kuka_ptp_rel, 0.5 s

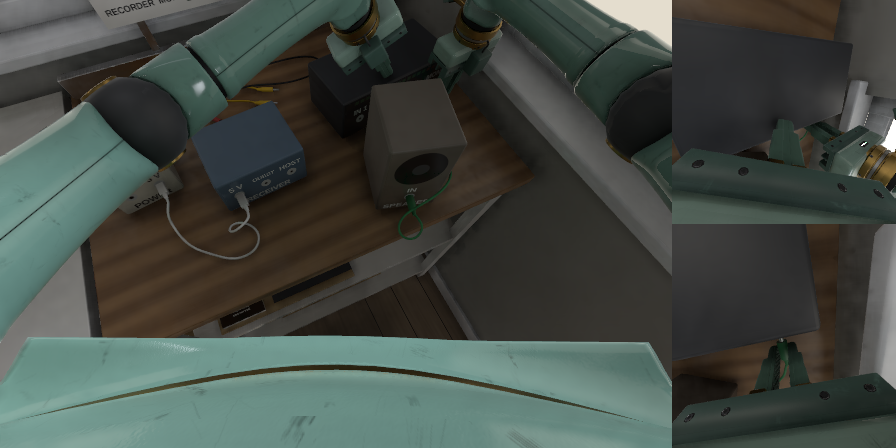R joints 79 19 -66 47 97 -99 21, 660 -212 830, 8 6 -99, 54 -84 -1, 13. L joints 76 -2 -60 56 80 -79 88, 642 -85 891, 30 -45 -84, 23 -82 52, 0. Torso joints 275. Base. Head 0 66. Camera 149 1 1287, 41 0 -91, 1 -100 0

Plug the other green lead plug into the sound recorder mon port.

R: PTP_REL {A1 1.20, A2 -3.36, A3 0.26, A4 -6.29, A5 -0.77, A6 1.19, A7 -3.14}
R: GRIP(0.0)
L: PTP_REL {A1 0.02, A2 -0.06, A3 0.05, A4 -0.26, A5 0.05, A6 0.09, A7 -0.23}
L: GRIP(0.4)
